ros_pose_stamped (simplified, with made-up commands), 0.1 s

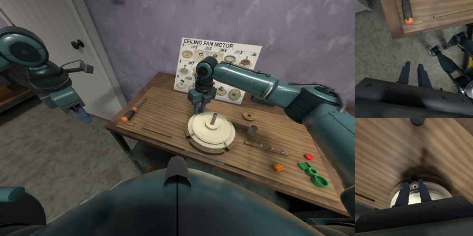R 513 -103 65, 0 0 -100, 40 -92 0, 24. L 370 303 174, 1 0 -100, -71 -71 0, 20. Base. Head 0 48. Camera 108 0 463, 67 0 -74, 0 -100 0
right_pose: {position: {x: 0.5129, y: -0.1033, z: 0.0649}, orientation: {x: -0.979, y: -0.202, z: 0.002, w: 0.001}}
right_gripper: {position: 0.0239}
left_pose: {position: {x: 0.3704, y: 0.3033, z: 0.1739}, orientation: {x: -0.924, y: 0.383, z: -0.003, w: 0.000}}
left_gripper: {position: 0.0202}
base: {forward: 0.0000, left: 0.0000, turn_left: 0.000}
head: {pan: -0.001, tilt: 0.839}

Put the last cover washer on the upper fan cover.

right_pose: {position: {x: 0.5089, y: -0.1101, z: 0.0825}, orientation: {x: -0.980, y: -0.200, z: 0.003, w: 0.001}}
right_gripper: {position: 0.0241}
left_pose: {position: {x: 0.3705, y: 0.3031, z: 0.1739}, orientation: {x: -0.924, y: 0.383, z: -0.003, w: 0.001}}
base: {forward: 0.0000, left: -0.0001, turn_left: -0.001}
head: {pan: -0.002, tilt: 0.837}
